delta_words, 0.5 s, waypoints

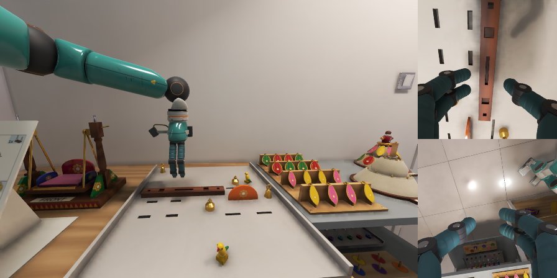R 466 -43 -207, 0 100 2, -100 0 9, 29, tips 0 -24 145, 12 23 146, -12 23 147. L -91 178 412, 0 100 -1, -6 1 100, 42, tips 0 30 145, 12 -29 147, -12 -29 147. Base. Head 46 11. Camera 285, 0 20 98, 100 0 0

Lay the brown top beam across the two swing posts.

R right 0 open 1t500500500i500500500m500500500 L right 11 down 15 tipaway 0 close 1t500500500i500500500m500500500 B500500500 E499500
